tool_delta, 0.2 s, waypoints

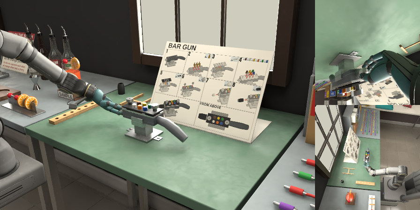R -146 429 1048, 82 2 -57, 39 71 59, 11, tips 13 28 104, 21 52 105, 5 50 105. Base. Camera 1284, -2 37 93, 100 5 0

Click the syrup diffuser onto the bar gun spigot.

R501499511500500500489t502526489i497488496m500487494 B500500500
